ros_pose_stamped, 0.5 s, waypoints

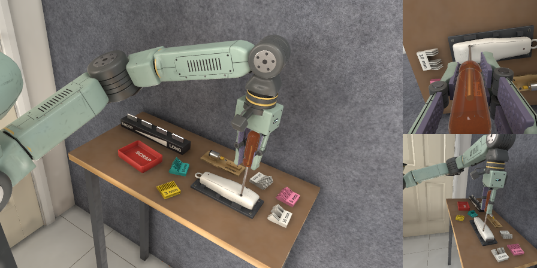R 484 -499 957, 1 -1 -100, 48 87 0, 25. Camera -137 -468 1406, 83 12 -55, 20 -98 9
pose: {position: {x: 0.4840, y: -0.4988, z: 0.9567}, orientation: {x: 0.250, y: 0.968, z: -0.004, w: 0.006}}
gripper: {position: 0.0248}

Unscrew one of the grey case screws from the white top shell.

pose: {position: {x: 0.4836, y: -0.4986, z: 0.9495}, orientation: {x: 0.265, y: 0.964, z: -0.003, w: 0.004}}
gripper: {position: 0.0154}
